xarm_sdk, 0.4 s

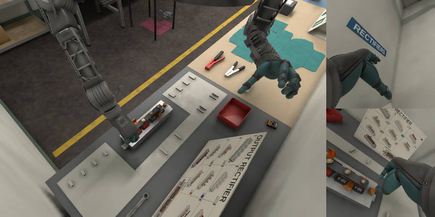R 438 -276 86, 2 -1 -100, 61 79 0, 14, tips 14 26 125, 15 68 125, 7 43 74, -10 40 66. L 460 93 445, 77 -61 -15, -50 -44 -75, 96, tips 15 12 123, 21 -106 124, 4 -106 125, -13 -107 122. Base. Camera 800 -137 805, -58 -2 -81, -7 100 3
right.set_servo_cartesian([437.8, -275.7, 85.9, 179.8, 1.1, 142.2])
right.set_gripper_position(128)
right.move_thumb(13.6, 26.1, 124.7)
right.move_index(15.4, 68.0, 125.3)
right.move_middle(6.6, 43.3, 74.5)
right.move_ring(-9.9, 39.9, 66.0)
left.set_servo_cartesian([460.0, 92.9, 445.3, -101.5, -40.4, -121.0])
left.set_gripper_position(850)
left.move_thumb(15.0, 12.0, 123.1)
left.move_index(21.1, -105.7, 124.2)
left.move_middle(4.0, -106.2, 125.3)
left.move_ring(-12.6, -106.9, 121.5)
base.move(0.0, 0.0, 0.0)

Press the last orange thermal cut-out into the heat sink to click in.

right.set_servo_cartesian([436.1, -277.0, 115.0, 179.8, 1.0, 142.2])
right.set_gripper_position(243)
right.move_thumb(15.2, 14.4, 124.7)
right.move_index(15.4, 79.0, 125.3)
right.move_middle(6.5, 43.4, 74.7)
right.move_ring(-9.9, 39.9, 66.1)
left.set_servo_cartesian([460.2, 92.7, 444.9, -101.5, -40.4, -120.9])
base.move(0.1, -0.1, 0.0)
